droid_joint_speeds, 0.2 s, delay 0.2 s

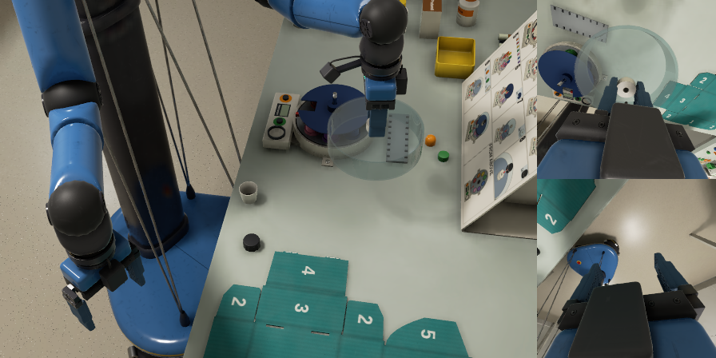R joints 34 8 102 0 -110 -34, 412 -442 144, 0 0 -100, 0 -100 0, 94. L joints -14 19 94 0 -112 53, 526 103 180, 1 0 -100, 63 -78 1, 32. Torso joints 833. Base. Camera 1046 -717 1113, -47 48 -75, 75 66 -5

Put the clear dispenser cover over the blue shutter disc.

[0.00, 0.00, 0.00, 0.00, 0.00, 0.00, 0.00, 0.17, -0.66, 0.86, -0.01, 0.00, -0.17, 0.76, 0.000, 0.000, 0.000, 0.00]
